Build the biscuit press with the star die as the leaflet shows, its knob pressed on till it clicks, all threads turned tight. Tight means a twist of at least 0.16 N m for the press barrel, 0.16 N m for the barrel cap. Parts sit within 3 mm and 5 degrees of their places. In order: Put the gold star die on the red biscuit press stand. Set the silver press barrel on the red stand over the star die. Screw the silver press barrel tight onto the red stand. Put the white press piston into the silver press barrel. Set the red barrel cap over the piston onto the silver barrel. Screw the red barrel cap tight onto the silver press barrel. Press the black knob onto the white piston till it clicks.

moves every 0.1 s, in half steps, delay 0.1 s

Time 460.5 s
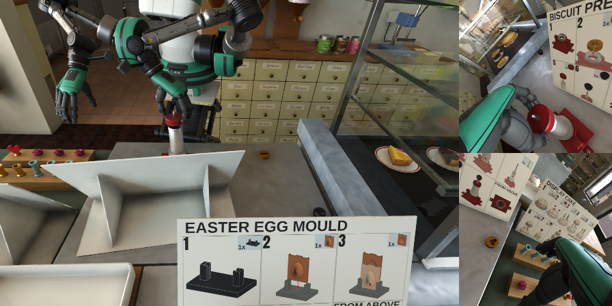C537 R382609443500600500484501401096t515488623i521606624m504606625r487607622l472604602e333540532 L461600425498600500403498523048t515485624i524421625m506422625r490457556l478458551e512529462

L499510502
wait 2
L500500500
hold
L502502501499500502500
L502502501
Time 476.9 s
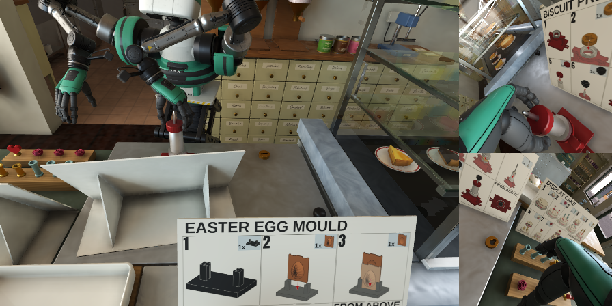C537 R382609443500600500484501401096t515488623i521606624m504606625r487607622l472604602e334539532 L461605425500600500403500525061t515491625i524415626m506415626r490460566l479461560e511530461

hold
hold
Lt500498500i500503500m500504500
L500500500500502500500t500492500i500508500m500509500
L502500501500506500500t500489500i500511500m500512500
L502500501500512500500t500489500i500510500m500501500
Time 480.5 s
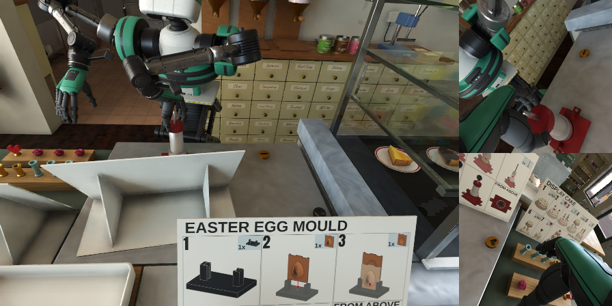C537 R382609443500600500484500401096t515488623i521606624m504606625r487607622l472604602e334539532 L461606425499600501453500412048t518485624i524421625m506422626r490457556l478458551e514551450

hold
hold
L499498502500500500500
hold
hold
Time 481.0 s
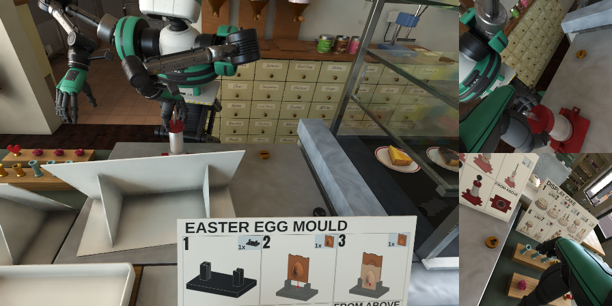C537 R382609443500600501484501401096t515488623i521606624m504606625r487607622l472604602e334539532 L461606425499600501451500413048t516485624i524422625m507422626r490457556l478458551e513551450

hold
L497498500498500496500t498484497i499508499m499509498
L497498500498498496500t500496500i500502500m500502500
L497498500498494496500t500501500i500499500m500499500
L497498500497486498500t500501500i500499500m500499500
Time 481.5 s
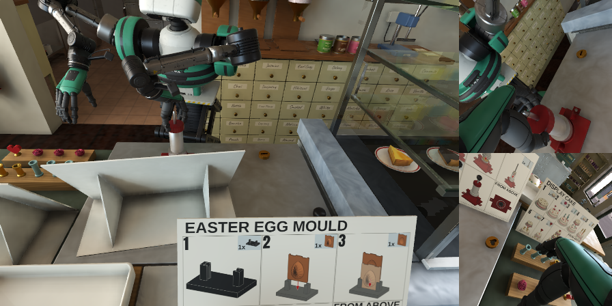C537 R382609443500600500484501401096t515488623i521606624m504606625r487607622l472604602e333539532 L461606425499600501452501413050t517486624i525421625m507421626r490457556l478458551e513552450

L498498499497466498500t499501500i500498500m500498500e512496501
L501500498498444499500t499502500i500498500m500498500
L504500498498416499500t499506500i499494500m500494500r500501502l500501501e544498505
L504502501498396499500t499505500i499495500r500500504l501503503
Re503494500 L503498500498386499500t499503500i499498500m500497499r500501504l500502505e584496521
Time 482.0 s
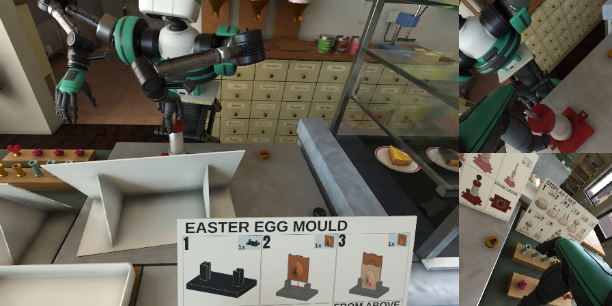C537 R382609443500600501484501401096t515488623i521606624m504606625r487607622l472604602e333539532 L460606424500600500495500400059t516490624i524416625m507416626r490458557l478459551e518552450

L503502502500382500500r500503504
L502500501500382500500r500503504l500500502
L502500501499382502500r500502504l501500502
L500498503499382502500r500500502
L502498504497382500500r500500502l500500502e585484564
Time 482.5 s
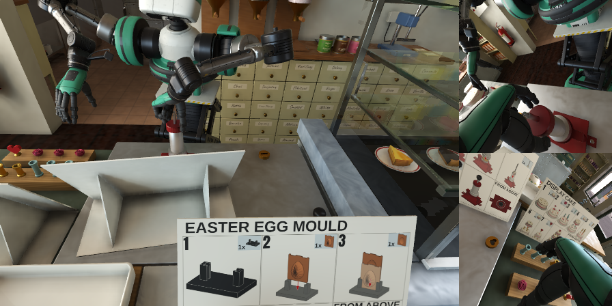C537 R382609443500600501484501401096t515488623i521606624m504606625r487607622l472604602e334538532 L461606424501600500582500443062t515492624i524415625m507415625r490461564l479461556e540552458

L500500503497384500500l500500502e572482564
L500500503497386500500r500500502
L499498502497396500500r500499501l500500502
L500498500497408500500
L502500501497414500500
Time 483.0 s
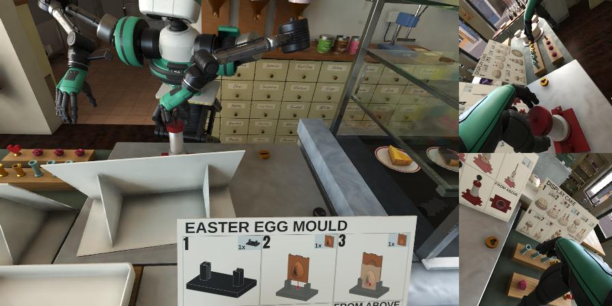C537 R382609443500600501484501401096t515488623i521606624m504606625r487607622l472604602e334539532 L461606425500600501594499533062t515492624i524415625m507415625r490460566l478461559e555546472

L502500501498416499500e491464516
L500498500498416499500e488488496
L500500500497412498500e481504476
L501500498497398498500e461498463
L500498497497388498500
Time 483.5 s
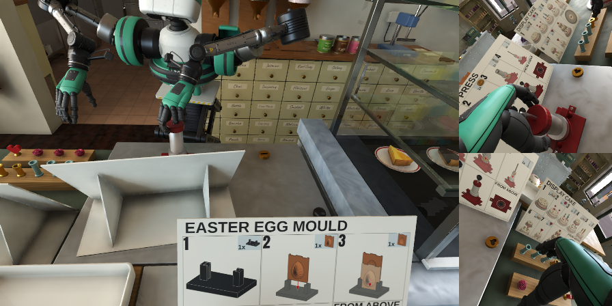C537 R382609443500600500484501401096t515488623i521606624m504606625r487607622l472604602e334538532 L461606425500600501547499588062t515492624i524415625m507415625r490460566l478461560e553540474

L500498497497382498500
L498496499497382498500e387448464
L500496500498382496500
L500496500498382496500e382472471
L500498500501382496500e388484476
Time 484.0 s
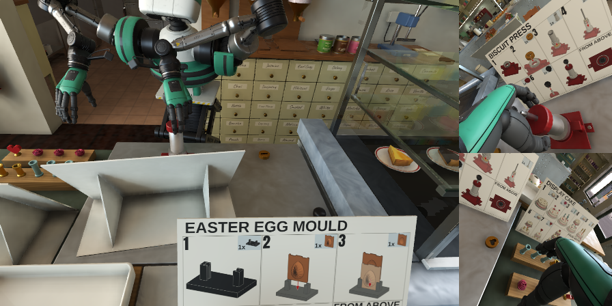C537 R382609443500600500484500401096t515488623i521606624m504606625r487607622l472604602e334539532 L461606425498600501450499587062t515492624i524415625m507415625r490460566l478461560e532532465

L500498500500390497500e404490485
L500500500500406497500
L500498500500432497500
L502498501501464498500
L502500501501488498500
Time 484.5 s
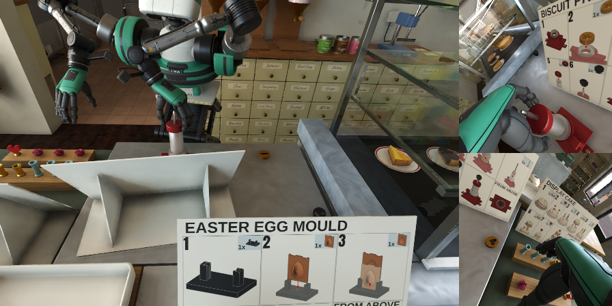C537 R382609443500600501484501401096t515488623i521606624m504606625r487607622l472604602e334539532 L461606425500600500403500526062t515492624i524415625m507415625r490460566l478461560e511531460

hold
hold
Lt500498500i500502500m500502500
L500498500500502500500t500493500i500507500m500507500
L500498500500506500500t500488500i500512500m500512500
L500498500500512500500t500489500m500511500
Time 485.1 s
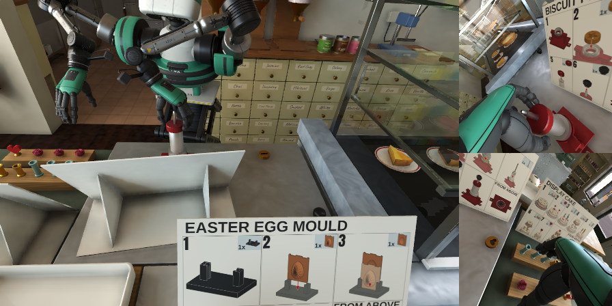C537 R382609443500600500484501401096t515488623i521606624m504606625r487607622l472604602e334539532 L461606425500600500403500524058t515490624i524417625m507417625r490460566l478461560e510531460

L499500502500530500500t500497500i500501500m499500500l501500499
L499500502500552500500t500488498i499504499m499503498r500500497l501500497e529488512
L499500502502584501500t501478496i499509498m499508497
L500500500502608501500t501478496i499511499e582492524
L502500501500622503500t501476495i499515498m500514497r500500497l501500497
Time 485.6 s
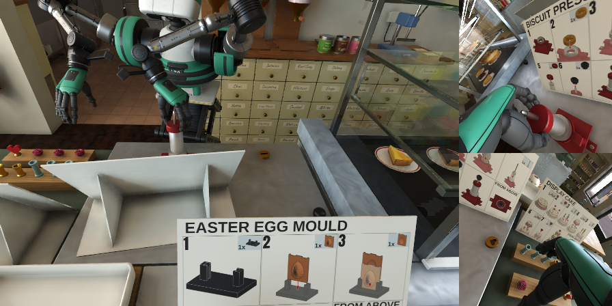C537 R382609443501600500484501401096t515488623i521606624m504606625r487607622l472604602e334538532 L461606425500600501417500556049t515484624i524420625m506420625r491460564l479461557e516529462

L502500501500626503500e619520532
L499502502502626501500r500500497e629554525
L499502502502626501500r499500497l500500498
L499502502502620501500
L499502502502614501500
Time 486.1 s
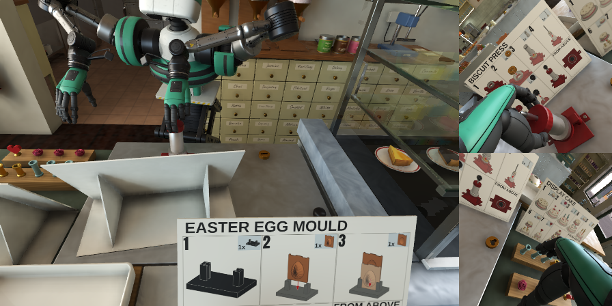C537 R382609443500600501484501401096t515488623i521606624m504606625r487607622l472604602e334539532 L461606425500600501510499600048t514485624i524421625m506421625r491460560l479461554e545538468

L498502503502608501500t503475495r500499498l500499498e556554522
L499502502502602501500
L497502500502598501500e518550493
L497500500502600501500e505572474
L497500500502604501500i499512498m501511497r500499499l500499499e487586460
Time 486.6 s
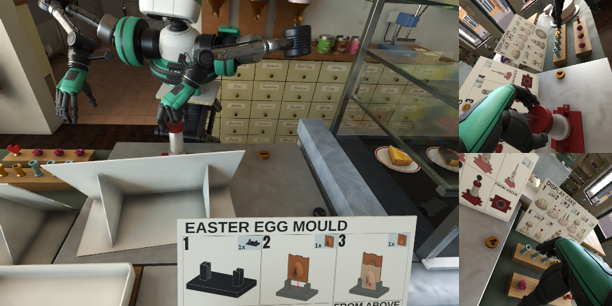C537 R382609443500600500484501401096t515488623i521606624m504606625r487607622l472604602e334539532 L461606424501600500585499553048t514485624i523422625m506422625r490459557l479460552e558552472

L497500500503612502500
L497500500504622501500
L496500502503628500500m500510498r499498499l500499500
L496498502503628500500
L497498500503616500500e405504446
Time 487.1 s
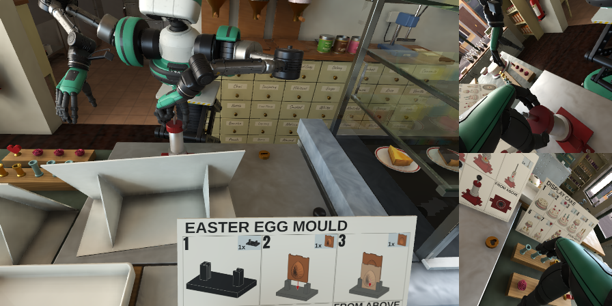C537 R382609443500600500484500401096t515488623i521606624m504606625r487607622l472604602e334539532 L461606424500600499592500460049t516486625i524422625m507423625r490458556l478459551e549566460

L497498500503598500500
L497498500501582498500e427488470
L499498502501570498500t495474494
L499498502501554498500
R500500500 L500500500500500500500t491474494i499514498
